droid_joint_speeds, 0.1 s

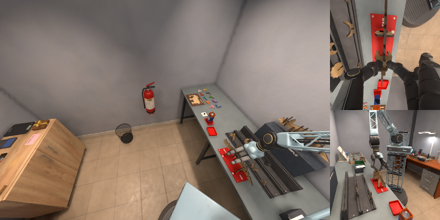R joints 39 41 36 123 -35 26 -114, 600 -42 166, 4 15 -99, -72 69 8, 7, tips 0 -18 175, 30 103 173, 0 13 177, -30 94 176. Torso joints 680. Base. Camera 8 248 979, 59 39 -71, 55 -83 0

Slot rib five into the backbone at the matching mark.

[-0.03, 0.02, -0.03, 0.00, -0.02, -0.03, 0.02, 1.00, 0.000, 0.000, 0.000, 0.000, 0.000, 0.000, 0.000, 0.000, 0.000, 0.000, 0.000, 0.000, 0.000, 0.000, 0.000, 0.00]
